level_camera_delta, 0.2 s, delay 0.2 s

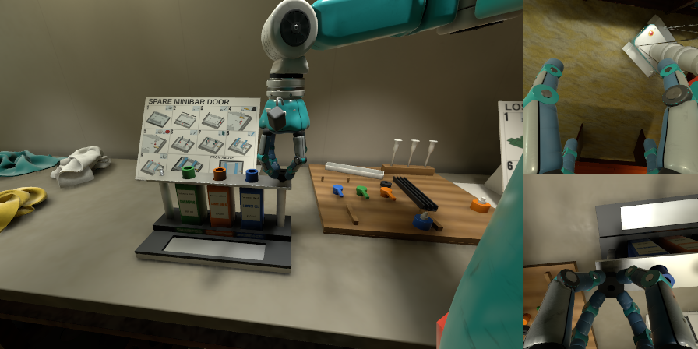R 40 144 355, 1 100 0, -53 1 85, 22, tips 0 -17 122, 18 0 122, 0 19 122, -18 0 123. L -403 -122 -118, 0 100 0, 70 0 71, 126, tips 0 73 123, 73 0 123, 0 -73 123, -73 0 123. Base. Head -46 23. Camera 1101, 0 39 92, 100 0 0

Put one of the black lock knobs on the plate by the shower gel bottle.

R499501500502604500485t500511495i483499491m500482491r519499490 L500500500 B500500500 E501500
